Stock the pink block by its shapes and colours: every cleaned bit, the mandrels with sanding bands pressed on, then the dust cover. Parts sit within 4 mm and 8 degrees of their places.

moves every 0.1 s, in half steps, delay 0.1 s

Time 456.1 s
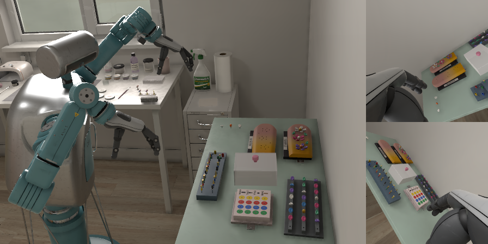C527 R456651511500600500599500510096t515488623i521606624m504606625e393654475 L483635627500600500401500490096t515512623i521394624m504394625e432610689

hold
B505501500
B517503500
B533505500
B545507500
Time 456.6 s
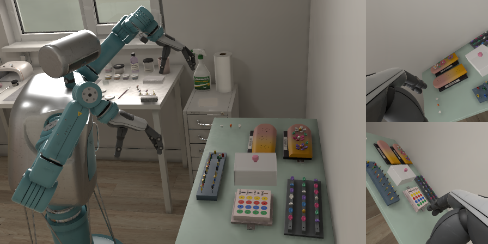C527 R460651512500600500599500510096t515488623i521606624m504606625e396654476 L487634628500600500401500490096t515512623i521394624m504394625e434610690

B550508499
B548508499
B540507500
B527505500
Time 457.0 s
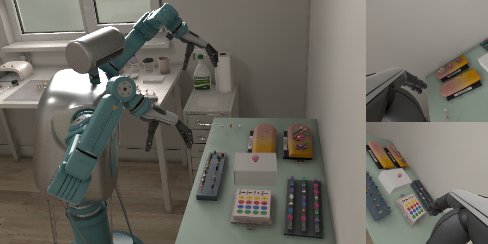C527 R484651518500600500599500510096t515488623i521606624m504606625e420654483 L511635635500600500401500490096t515512623i521394624m504394625e459610697

B511502500
hold
hold
Rm500499500 B501500500
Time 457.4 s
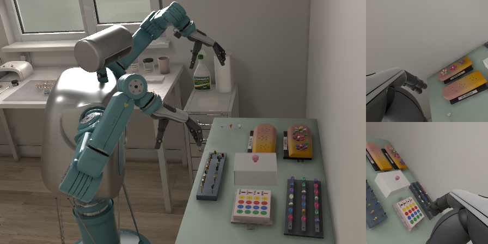C527 R485651519500600500599500510096t515488623i521606624m504606625e423654483 L512634635500600500401500490096t515512623i521394624m504394625e462610697

Ri498500500m500485500
Ri496500500m500453485
Ri495500500m501444465
Rm502457453
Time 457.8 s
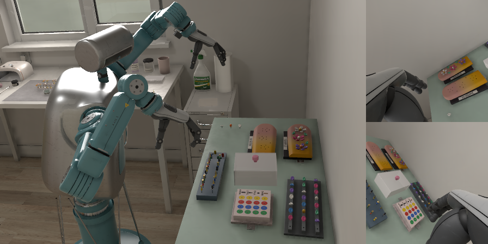C527 R486651519500600500599500510087t515488623i519605624m504574619e423654483 L513635635500600500401500490096t515512623i521394624m504394625e462610697

Ri498500500m502481463
hold
hold
hold
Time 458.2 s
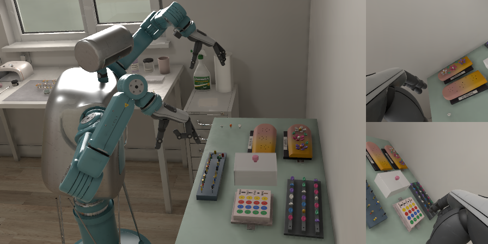C527 R486651519500600500599500510072t515488623i516605624m506544576e423654483 L513635635500600500401500490096t515512623i521394624m504394625e462610697

R503506506500498500500t500505501i499495501m500500499 L500500502
R507514513500494500500t500511501i499489501 L499500506
R513528527500488498500t500512501i500489501 L497500510
R518540538502484498500t500513500i500488500e500510498 L496500515
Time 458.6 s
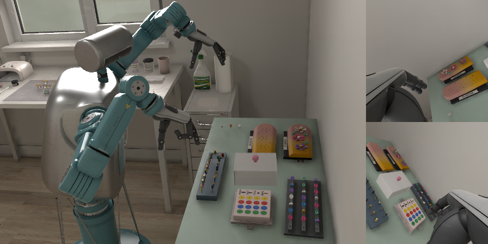C527 R488654522500600500599500515057t515497624i515595625m506544574e423654483 L513635637500600500401500490096t515512623i521394624m504394625e462610699

R521546544502482498500t500512500i500487500e502510498 L496500519
R521546544502480498500t500513500i500487500e504510498 L496500521
R519544544502480498500t500514500i500487500e504506498 L494500523
R519546544502480498500t500512500i500488500e506506499 L493500525
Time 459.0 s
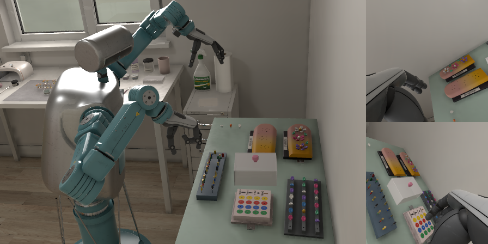C527 R492663530501600501596498527038t515510624i515582625m506544574e423656483 L512635640500600500401500490096t515512623i521394624m504394625e461610702

R521546544502480496500t500510500i500488500 L493500525
R521546544502480496500t500509500i500488500 L493500525
R521546544502482498500t500509500i500488500 L494500523
R521548542500482498500t500510500i500495500 L494500521
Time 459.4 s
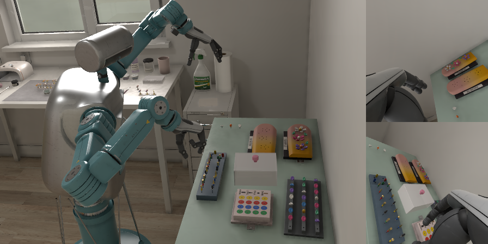C527 R496673540503600502591496541018t515523624i515567625m506544574e425656483 L511635646500600500401500490096t515512623i521394624m504394625e460611706

R518552538500480498500t500506500i500497500 L496500519
R516554533502480498500t500508498i501490497m500500499 L496500517
R513558525502486498500t500501500i500498500m500500501 L497500512
R508560517502492498500t500504499i500496499m500499500 L499500508
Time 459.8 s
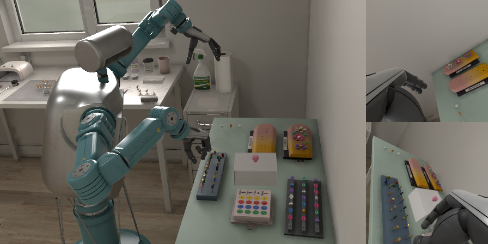C527 R501686548504600503584495554003t515532624i516558624m506544574e429656484 L510635650500600500401500490096t515512623i521394624m504394625e458612711

R505550510t501514496i502488496m500500498
R502534504t500501500i500501500m500500499
R500520500t501508498i501493498m500500498
R500508500t499493502i498509503m500500502
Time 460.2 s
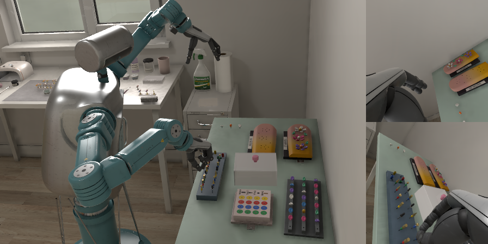C527 R501694550505600503583494555000t516538623i517554623m506543573e428657484 L510635650500600500401500490096t515512623i521394624m504394625e458612711

R500502500
hold
hold
R502510500i500501500
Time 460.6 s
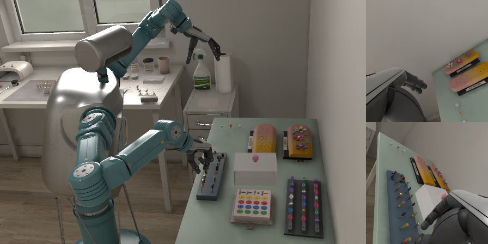C527 R501694550505600503583494555004t515533624i515560626m506543575e428657484 L510635650500600500401500490096t515512623i521394624m504394625e458612711

R504520500
R504538500
R502550500
R500544500
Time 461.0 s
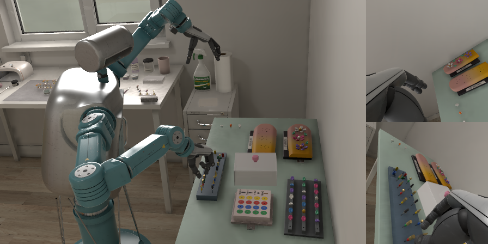C527 R502700549505600503583494555005t515532624i516561625m506544575e428658484 L510635650500600500401500490096t515512623i521394624m504394625e458612711

R500528500t500502500i500497500
R500516500t500504500i500495500e498508502
R500508500t500504500e498508500
Rt500504500i501495500e498504500
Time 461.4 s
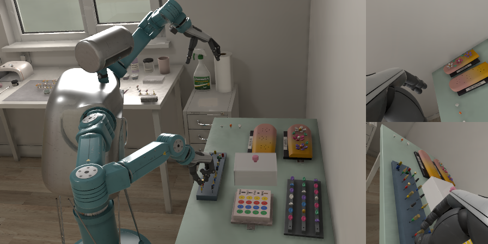C527 R502706550505600503583494555001t515535624i516558626m506543575e428659484 L510635650500600500401500490096t515512623i521394624m504394625e458613711

Rt500504500i501495500
Rt500504500i501495500
Rt500502499i500497498m500500499
Rt500503499i500496498m500500497
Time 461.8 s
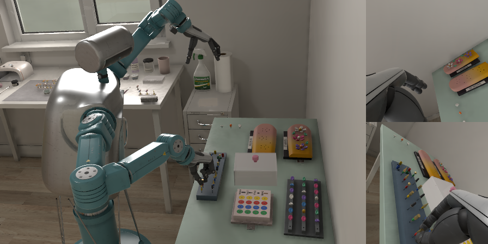C527 R502706550505600503583494555000t515537625i516555626m506543575e428659484 L510635650500600500401500490096t515512623i521394624m504394625e458613711

R500498500t501503499
R500494500t501505499i501496499m500500497
R500490500m500500497
R500486500
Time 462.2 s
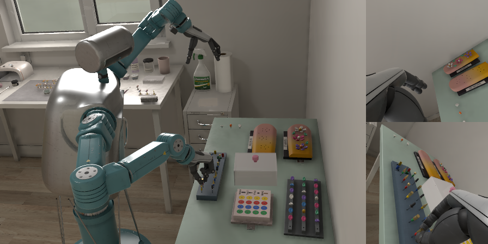C527 R502705549505600503583494555000t515537624i516554626m506544571e428659484 L510635650500600500401500490096t515512623i521394624m504394625e458613711

R500484500
R500480500
R500472500
R502460500
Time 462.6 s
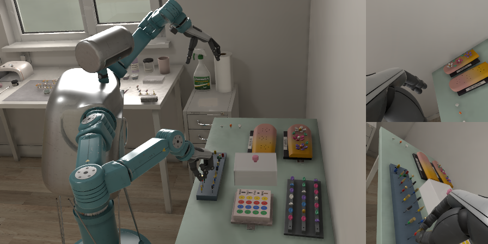C527 R502701549505600503583494555000t515537624i517554626m506544570e428659484 L510635650500600500401500490096t515512623i521394624m504394625e458613711

R513446491
R526442477
R544460459
R561486445
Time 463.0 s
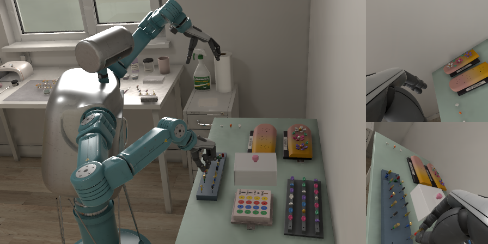C527 R506690546505600503583494555000t515538624i517554626m506544570e430657484 L510635650500600500401500490096t515512623i521394624m504394625e458613711

R568498438
R568500436
R568500438
R566506441
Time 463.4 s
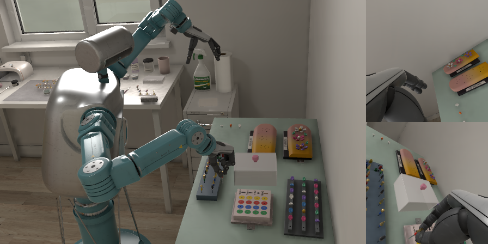C527 R520690533504600504583494555000t515538624i517554626m506544570e435655485 L510635650500600500401500490096t515512623i521394624m504394625e458613711

R555524450
R538542464
R520542482
R507534493
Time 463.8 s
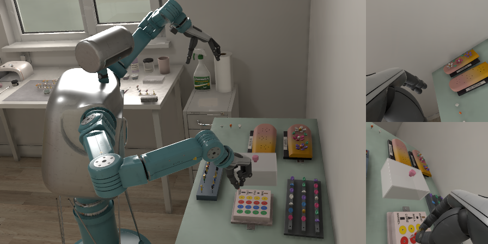C527 R530695524504600504583494555000t515538624i517554626m506544570e441653487 L510635650500600500401500490096t515512623i521394624m504394625e458613711

R500520500
R498510500
hold
R500502500
